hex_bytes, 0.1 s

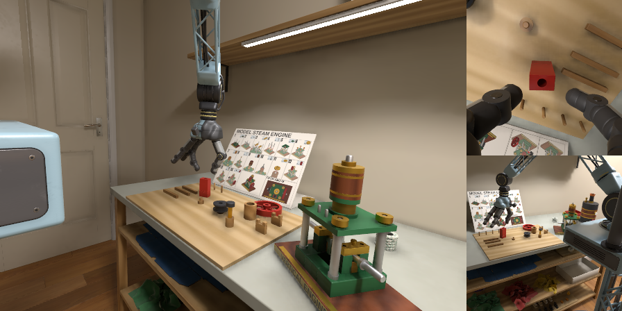R -97 172 842, -3 100 2, -92 -3 40, 49, tips 0 -37 176, 30 123 159, 0 35 178, -30 125 157. Camera 1096, 1 15 99, 100 -5 0

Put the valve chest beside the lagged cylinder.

7FB7F3869800800800AC9800800800800800800800800800800800800
